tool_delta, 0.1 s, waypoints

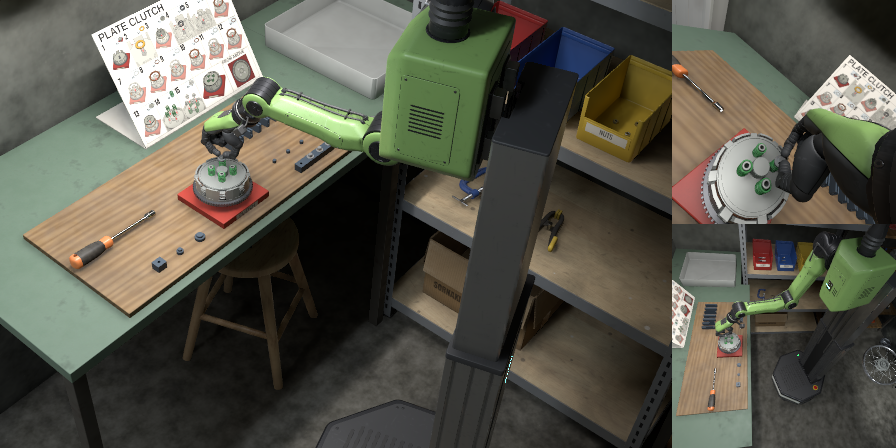R -210 1351 1637, 0 100 0, -87 0 50, 0, tips 16 35 107, 19 54 109, 7 45 70, -10 42 62. Base. Camera 2317, 3 69 73, 100 -4 0

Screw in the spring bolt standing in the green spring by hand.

R499500502500500500500t503499499i499502499m500500499r500500499 B500500500
